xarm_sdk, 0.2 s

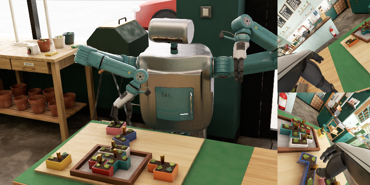R 417 -208 125, 0 0 -100, 51 -86 0, 28, tips 15 25 124, 23 69 126, 6 68 125. L 383 299 344, 1 0 -100, -100 -1 -1, 96, tips 15 12 123, 21 -106 124, 4 -106 125. Base. Camera 1916 227 861, -91 -21 -36, -21 98 -6
right.set_servo_cartesian([416.5, -207.5, 125.1, -179.9, 0.1, 30.4])
right.set_gripper_position(251)
right.move_thumb(15.0, 25.3, 124.1)
right.move_index(23.4, 68.8, 125.6)
right.move_middle(6.4, 68.3, 125.1)
left.set_servo_cartesian([383.0, 299.3, 343.7, -179.6, -0.2, -89.4])
left.set_gripper_position(850)
left.move_thumb(15.2, 12.0, 123.1)
left.move_index(21.2, -105.7, 124.2)
left.move_middle(4.1, -106.2, 125.3)
base.move(0.0, 0.0, 0.0)

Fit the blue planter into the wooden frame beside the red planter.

right.set_servo_cartesian([416.5, -207.5, 110.1, -179.9, 0.1, 30.4])
right.move_thumb(15.2, 24.5, 124.1)
left.set_servo_cartesian([382.7, 299.4, 343.9, -179.6, -0.2, -89.4])
base.move(0.0, 0.1, 0.0)
